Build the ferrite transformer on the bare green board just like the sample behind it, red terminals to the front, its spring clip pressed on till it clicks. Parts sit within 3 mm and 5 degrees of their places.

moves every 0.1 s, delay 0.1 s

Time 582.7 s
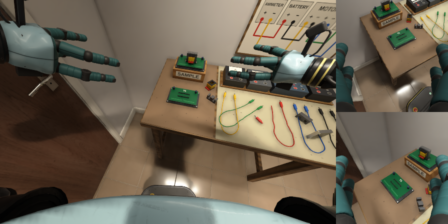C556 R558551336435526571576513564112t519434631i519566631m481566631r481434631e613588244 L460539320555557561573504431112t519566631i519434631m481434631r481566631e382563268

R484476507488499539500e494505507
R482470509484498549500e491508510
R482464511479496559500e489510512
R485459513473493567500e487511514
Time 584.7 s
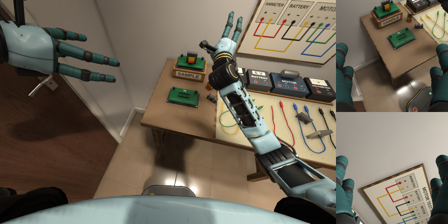C556 R555560385522495597545412486112t519434631i519566631m481566631r481434631e584597275 L460539320554557561573504431112t519566631i519434631m481434631r481566631e382563267

R526550482488542575500e451501515
R525548474490546567500e450501511
R518546468490546558500e453499509
R510542466491542548500e458498507
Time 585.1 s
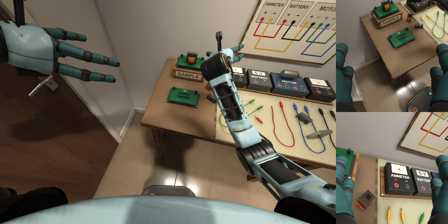C556 R563577380547537580587467464112t519434631i519566631m481566631r481434631e570598279 L460539320555557561573504431112t519566631i519434631m481434631r481566631e382563267

R503535468491536538500e465497505
R499528472492529528500e473496504
R498519479494521519500
R499512487496513511500
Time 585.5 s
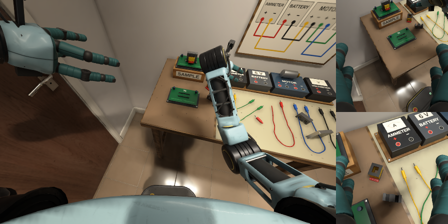C556 R564589370552564557575497434112t519434631i519566631m481566631r481434631e559597280 L460539320555557561573504431112t519566631i519434631m481434631r481566631e382563267

R500505493
hold
R501500498
hold
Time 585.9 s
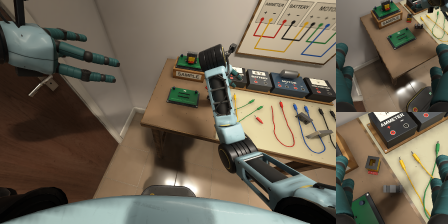C556 R564591368552569551570500428112t519434631i519566631m481566631r481434631e556597281 L460539320555557561573504431112t519566631i519434631m481434631r481566631e382563267

hold
hold
hold
R502499498
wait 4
R501508499t500512500i500488500m500488500r500512500
R501519498
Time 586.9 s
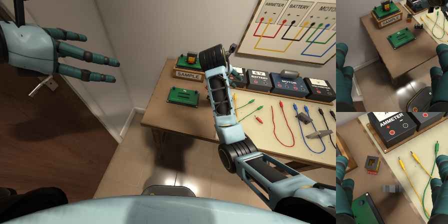C556 R564591368552569551570500428112t519434631i519566631m481566631r481434631e556597281 L460539320555557561573504431112t519566631i519434631m481434631r481566631e382563267

R501535498t500511500i500489500m500489500r500511500
R501548498t500510499i500490499m500490499r500510499
R501557499t500510500i500489500m500489500r500511500e505515479
R501557499500500500500t500504501i500494501m500494501r500506501e505513481
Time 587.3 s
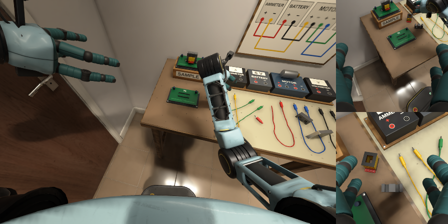C556 R564600368552569551570500428089t519448631i519553631m481553631r481447631e556600277 L460539320555557561573504431112t519566631i519434631m481434631r481566631e382563267

R501548498t500517500i500473499m500473499r500527499e505510485
R501535498t500504500i500494500m500494500r500506500
R501521498t500519498i500473496m500473496r500527496
Rt500495499i500508499m500508499r500492499
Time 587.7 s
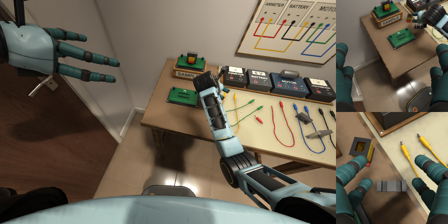C556 R564616368552569550569500428057t519462632i519535632m481535632r481465632e558604271 L460539320555557561573504431112t519566631i519434631m481434631r481566631e382563267

Rt500493500i500510500m500510500r500490500
Rt500489500r500484500
hold
hold
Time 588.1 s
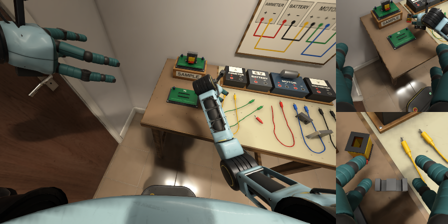C556 R564619368552569550570500428064t519459631i519538631m481538631r481462631e558604270 L460539320555557561573504431112t519566631i519434631m481434631r481566631e382563267

R501506499
R500513500500501500500t500506500i500495499m500495499r500506500
R500517500t500512500i500489499m500489499r500512500
R500517500t500512500i500489500m500489500r500513500
